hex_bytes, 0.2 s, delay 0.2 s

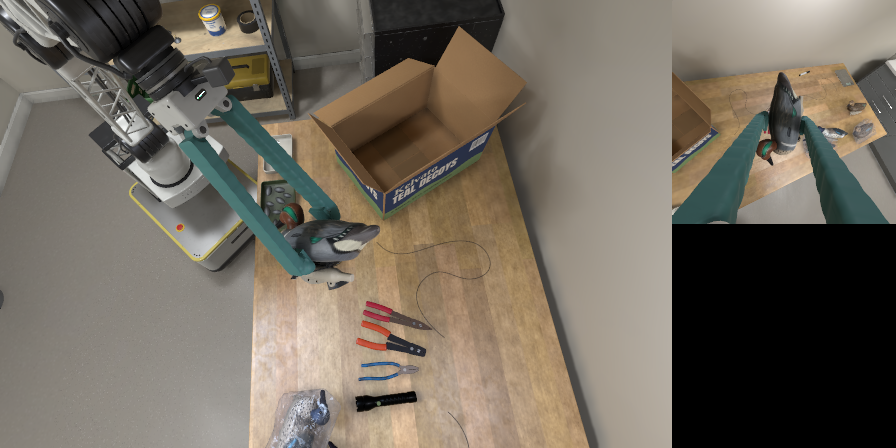R -101 570 215, 42 84 -35, -38 -18 -91, 83. Camera 1891, -10 92 38, 99 10 0

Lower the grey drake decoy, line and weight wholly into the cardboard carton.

94F6676D18068946F59D4
